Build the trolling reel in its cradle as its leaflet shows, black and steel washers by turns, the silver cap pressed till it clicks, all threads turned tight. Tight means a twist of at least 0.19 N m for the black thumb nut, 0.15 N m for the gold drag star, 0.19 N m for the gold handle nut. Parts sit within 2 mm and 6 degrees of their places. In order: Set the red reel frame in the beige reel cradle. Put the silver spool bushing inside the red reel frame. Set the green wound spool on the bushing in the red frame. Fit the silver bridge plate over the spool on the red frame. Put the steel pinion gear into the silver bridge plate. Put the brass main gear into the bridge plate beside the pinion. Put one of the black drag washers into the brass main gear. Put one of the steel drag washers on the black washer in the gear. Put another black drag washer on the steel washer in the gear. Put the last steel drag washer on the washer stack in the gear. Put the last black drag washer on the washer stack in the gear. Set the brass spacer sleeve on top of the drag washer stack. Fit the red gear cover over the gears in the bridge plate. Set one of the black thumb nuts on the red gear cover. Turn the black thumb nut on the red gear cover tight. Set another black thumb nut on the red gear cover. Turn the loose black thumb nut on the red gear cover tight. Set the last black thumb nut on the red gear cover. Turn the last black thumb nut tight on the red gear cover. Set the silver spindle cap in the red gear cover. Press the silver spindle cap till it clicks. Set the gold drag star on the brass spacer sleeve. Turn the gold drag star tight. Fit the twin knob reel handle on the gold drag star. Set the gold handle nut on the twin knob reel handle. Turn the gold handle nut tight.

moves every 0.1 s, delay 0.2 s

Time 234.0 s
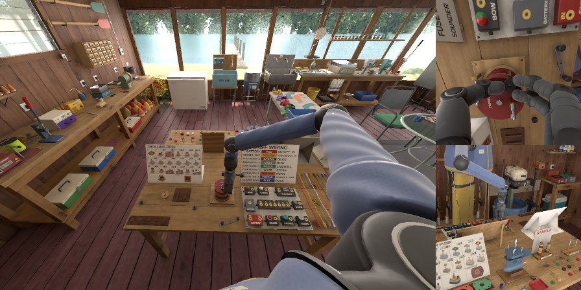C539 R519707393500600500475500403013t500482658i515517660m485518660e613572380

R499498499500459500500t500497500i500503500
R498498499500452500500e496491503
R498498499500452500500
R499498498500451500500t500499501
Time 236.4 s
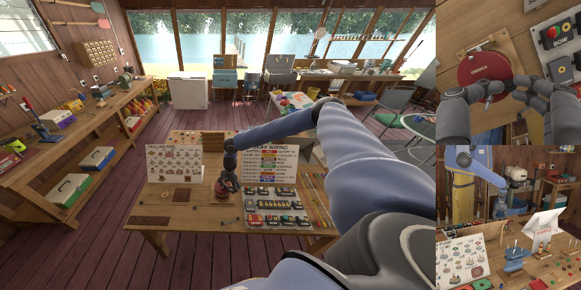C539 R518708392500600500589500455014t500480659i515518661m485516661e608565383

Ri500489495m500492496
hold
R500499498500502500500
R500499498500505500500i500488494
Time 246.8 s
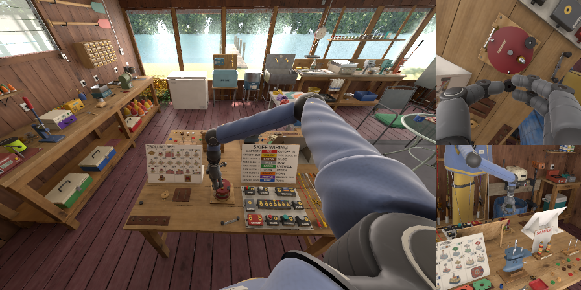C539 R495696392500600499546500411012t500482658i515514659m485518661e592564389

R500504498
R500502498
R500501498
hold
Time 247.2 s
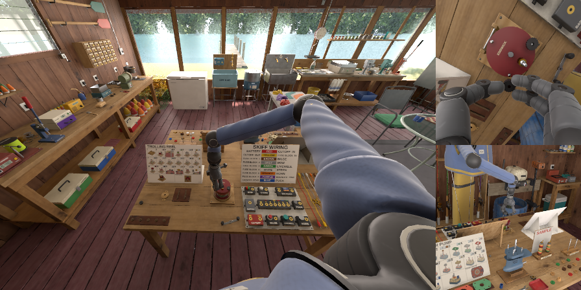C539 R496698393500600500546500411012t500481658i515514659m485517661e592565389

R499500499
hold
hold
hold
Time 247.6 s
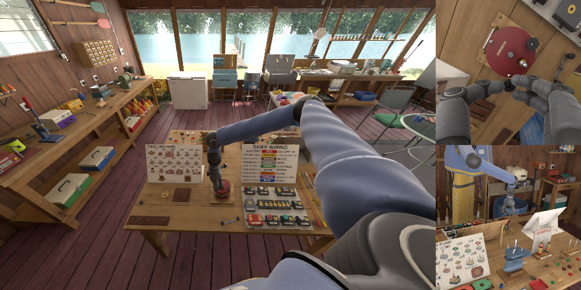C539 R496699393500600500546500411012t500481658i515514659m485517661e592566389

R500499499
R501501499
R502502499
R502503500
R502503500
R502503500
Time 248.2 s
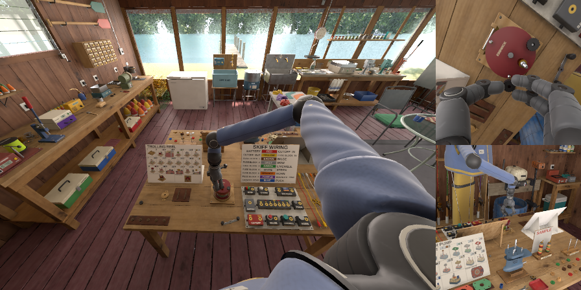C539 R496700393500600500546500411012t500481658i515514659m485517661e592566389

R502503500
R501503500
R500504499
R499504498
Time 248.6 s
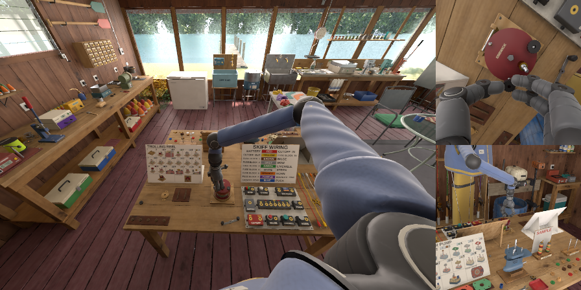C539 R497702393500600500546500411012t500481658i515514659m485517661e593567388

R499505498
R499505498
R500505498
R500504499e498502500
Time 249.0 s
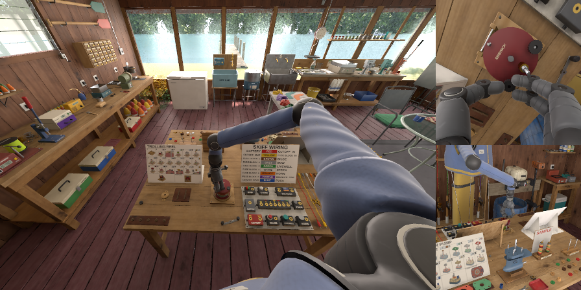C539 R497704393500600500546500411012t500481658i515514659m485517661e592569388

R499503499
R499498499i500494496m500489494
Rt500509496i500493496m500488493
hold
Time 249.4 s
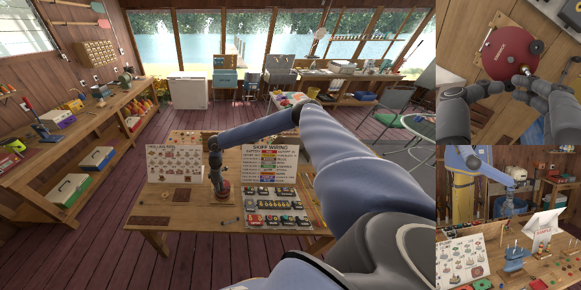C539 R497706394500600500546500411012t500481658i515514659m485518660e592570388

hold
hold
hold
R499499499500519500500
R499499499500538500500t500508497m500489494
